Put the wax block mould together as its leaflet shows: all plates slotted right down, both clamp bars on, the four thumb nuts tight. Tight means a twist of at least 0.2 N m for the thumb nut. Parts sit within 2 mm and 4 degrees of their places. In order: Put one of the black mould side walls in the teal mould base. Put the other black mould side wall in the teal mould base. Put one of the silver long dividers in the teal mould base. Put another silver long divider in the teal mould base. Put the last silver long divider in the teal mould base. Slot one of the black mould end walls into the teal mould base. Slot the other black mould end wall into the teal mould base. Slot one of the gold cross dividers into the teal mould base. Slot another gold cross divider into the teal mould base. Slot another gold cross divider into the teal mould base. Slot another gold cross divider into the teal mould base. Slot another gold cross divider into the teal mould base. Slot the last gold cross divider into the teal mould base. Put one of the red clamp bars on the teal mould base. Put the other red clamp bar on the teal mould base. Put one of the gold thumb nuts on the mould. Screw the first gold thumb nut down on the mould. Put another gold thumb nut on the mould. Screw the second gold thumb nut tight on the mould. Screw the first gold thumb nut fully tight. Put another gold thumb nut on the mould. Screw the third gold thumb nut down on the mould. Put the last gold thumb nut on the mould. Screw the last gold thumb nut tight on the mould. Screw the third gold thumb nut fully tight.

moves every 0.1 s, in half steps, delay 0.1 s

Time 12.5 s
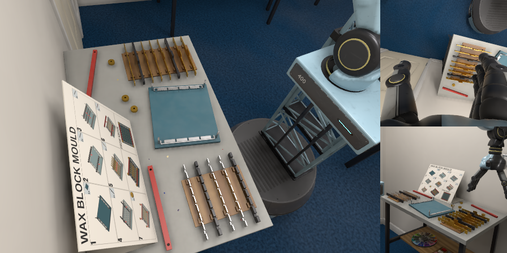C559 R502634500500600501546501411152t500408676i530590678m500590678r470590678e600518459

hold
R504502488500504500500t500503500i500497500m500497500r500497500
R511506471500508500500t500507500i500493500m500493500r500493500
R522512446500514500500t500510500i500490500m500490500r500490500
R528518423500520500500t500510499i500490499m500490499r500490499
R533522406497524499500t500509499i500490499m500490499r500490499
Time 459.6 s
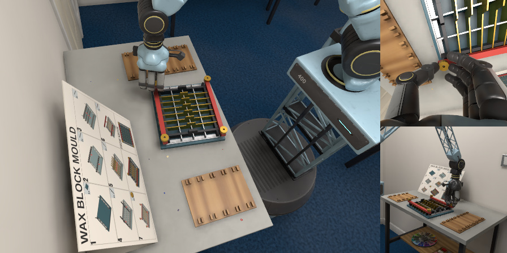C559 R488684407500600500482500402020t500478675i530516676m500521678r470514676e561525416

R501502496500604500500t500508497i500501500m500494498r500501500
R501502496500606500500t500508498m500494499
R499500496500606500500t500507498i500502501
R498500494503604501500
R499500492500604500500
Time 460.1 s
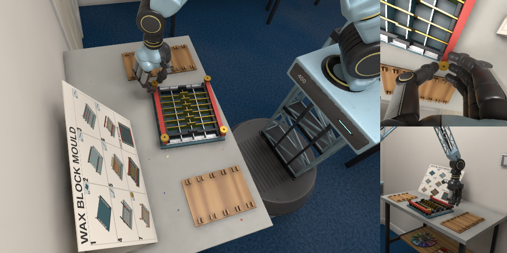C559 R488684408500600500409500458021t500477676i530517677m500521678r470515676e560524403

R499500490500604500500t500507498m500496499r500501501
R496500495500604500500
R497500497501606502500t500507498i500501500
R497500497501606502500t500507498r500501500
R498500501502604499500t500506498
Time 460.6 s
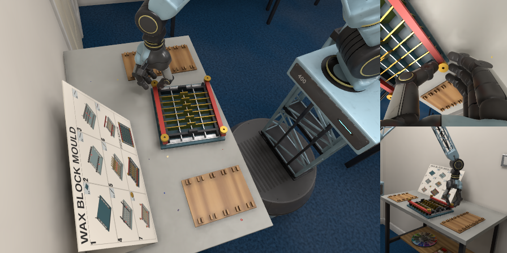C559 R488684407500600500414500550022t500476676i530518677m500521679r470516677e559525389

R498500501502604499500i500501500
R495500498501604502500m500496499r500501500
R487500494501604502500t500508498i500499500m500495499r500499500
R484500497501606502500t500509497m500496499
R483498500501606504500
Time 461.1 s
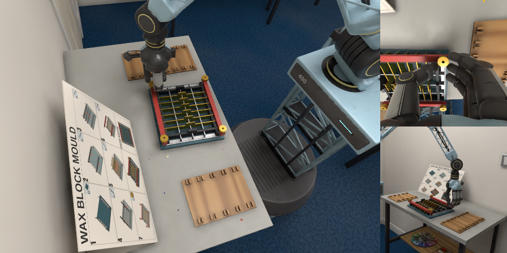C559 R490684407502600500490500600017t500477676i530518677m500518678r470517677e557528375

R483498500502606506500t500498501i500501501m500502500r500503501
R484500503503602503500t500497502
R484500510503570503500t500498502
R488502515503530501500
hold
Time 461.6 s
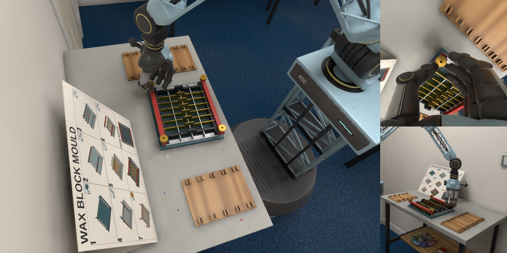C559 R489684405500600500562500579020t500476677i530519678m500519678r470519678e557532362

R489504517503504501500
Rt500503499i500502500m500502500r500502500
Rt500499499i500505500m500505500r500505500
Rt500495499i500508500m500509500r500508500
R491504516t500493499i500509500m500509500r500509500
R497504510500500500500t500496498i500506500r500506500
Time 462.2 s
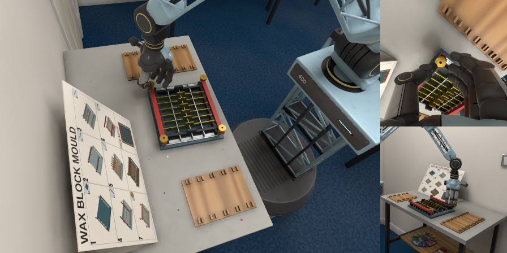C559 R488684406500600500563500578030t500470677i530523678m500523678r470523678e557532362

R501500504500468500500
R501498502500428500500t500501498
R500498500500404500500t500502499
R503498497500400500500t500504499
R501498497500400500500t500503500
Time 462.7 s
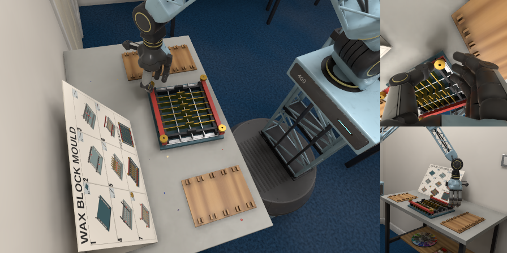C559 R488684407500600500524500597041t500465675i530529678m500530678r470529678e557530369

R500500500500400500500t500502501
R499500503500400500500
R501500502500400500500
R500500500500400500500
R500498500500400500500
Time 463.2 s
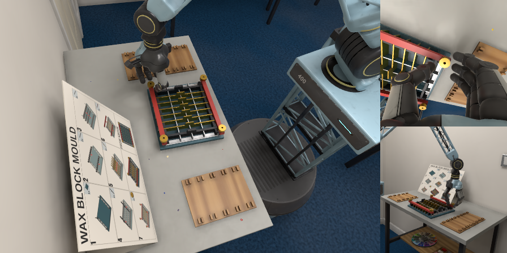C559 R488684407500600501435499576038t500468676i530529678m500530678r470529678e558526382

R500498500499400498500
R500500500499404498500
R500500500498434501500
R500500500498474501500
Rm500498500
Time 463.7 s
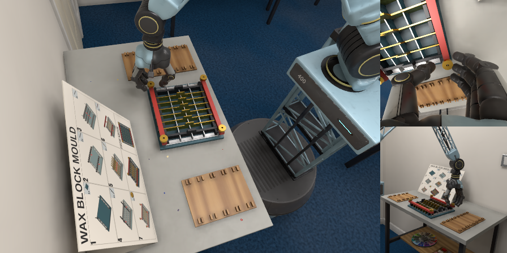C559 R488684407500600501400500503040t500468676i530529678m500531678r470529678e559524394

hold
Rt500501500i500499500m500499500r500499500
R492504503t500504500i500495500m500501500r500496500
R484508508t500508500i500492500m500500499r500492500
R486508507t500510500i500490500m500500499r500490500
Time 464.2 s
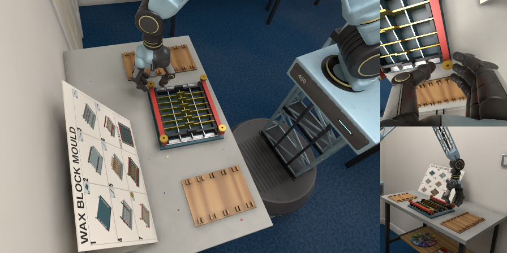C559 R487684407500600500400500501039t500469676i530528678m500531678r470528678e559525395

R495502504t500512500i500489500m500500501r500489500
Rt500504499i500498499m500496500r500498499
Rt500510496i500496498m500490499r500496498
R498500501t500517492i500493497m500486497r500493497
Rt500520491i500491497m500488497r500491497
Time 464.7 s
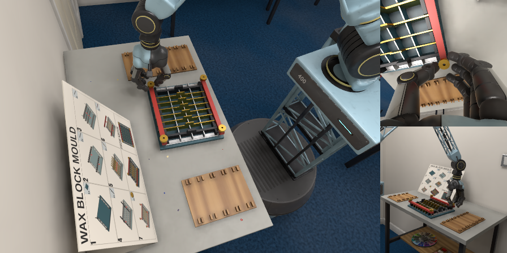C559 R486685408500600500400500501025t500479676i530518677m500527678r470518677e557526395

Rt500520491i500491497m500490497r500492497
Rr500495499
R496496499500512500500m500491498
R496496499500530500500t500519492r500498500
R497498499501546502500i500495499m500490498
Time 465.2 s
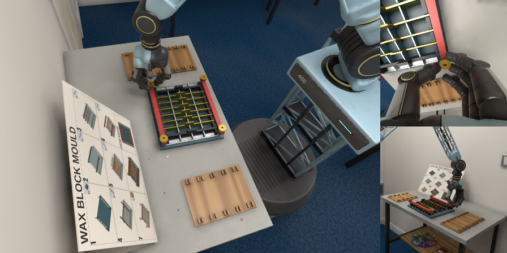C559 R486685408500600500400500504015t500483674i530511675m500521677r470508674e557526395

R498498501501558502500t500518492
R499498498500566500500t500517492m500492498
R499500498500568500500t500515493i500498499m500493498r500501500
R497498499500566500500t500514494i500501500r500502501
R496498501500562500500t500513495i500503501
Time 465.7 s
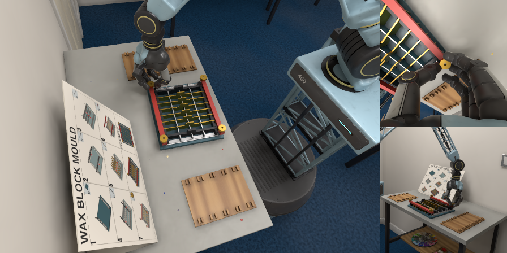C559 R488685408500600500415500552014t500484674i530507675m500521677r470507674e557526387

R495498504500554500500i500504501
R496498506500544500500t500512495i500506502m500490497
R496498508500528500500
R494498508t500511495i500508503r500501500
hold
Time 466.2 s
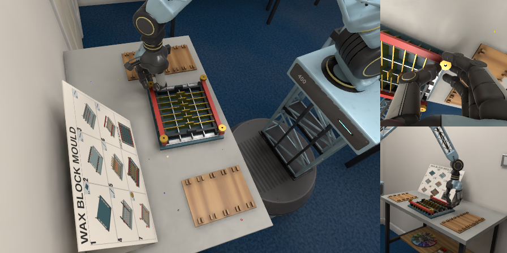C559 R488685406500600500443500582016t500484674i530505674m500523678r470508675e557527381

hold
Rt500510496i500502501m500494498
Rt500505498i500499499m500498499
Rt500501500i500498499m500501500
Rt500500499m500502500
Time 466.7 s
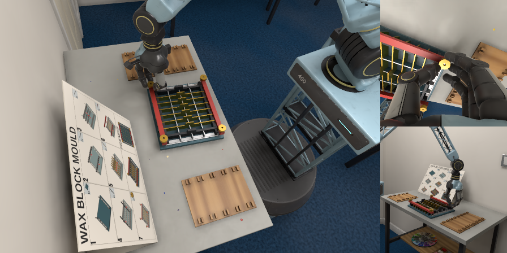C559 R488685407500600500444500583016t500481675i530510676m500521677r470509675e557527381

Rt500501499i500500499r500501500
R497500503501496502500t500501499i500501500m500502500r500502500
R496498506501466502500t500500499i500503500m500503500r500503500
R494498506500432500500t500496499i500510501m500506500r500509501
R494498506500416500500t500491500i500516502m500510500r500515502
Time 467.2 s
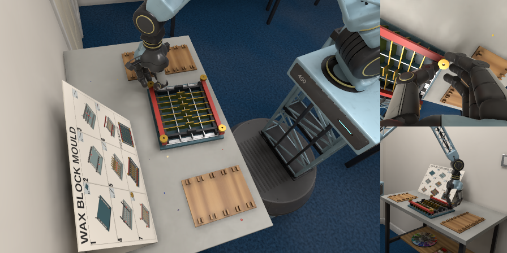C559 R487685408500600500431500572024t500477675i530511675m500524677r470511675e557527383

R493498504500412500500t500489500i500515502r500515502
R494498502500412500500i500510502m500505501r500511502
R494500502500418500500t500497500i500506501m500501500
R496500501500450500500m500499501r500503501
Rm500497500
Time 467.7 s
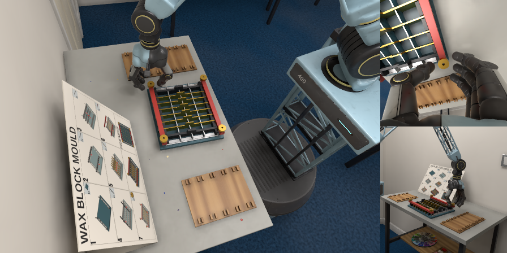C559 R485685408500600500400500503043t500467675i530528678m500533678r470528678e557526394

R499498498500498500500m500497500
hold
Ri500499500r500498500
R503502501t500504500i500496500m500496500r500495500
R501504502t500507500i500492500m500492500r500492500
